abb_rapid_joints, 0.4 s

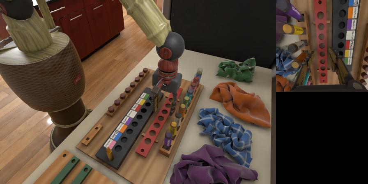R joints 9 40 26 71 0 43 -87, 708 -110 75, 0 0 -100, -98 21 0, 54. Torso joints 252. Camera 759 -543 595, -25 67 -70, 95 31 -4
MoveAbsJ [9.2,40.0,25.8,70.7,-0.3,42.9,-86.9], vmax, fine, tool0;
g_MoveTo 54.1;
Set_torso [252.1];

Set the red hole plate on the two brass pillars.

MoveAbsJ [9.2,41.8,26.4,69.9,-0.3,41.3,-86.8], vmax, fine, tool0;
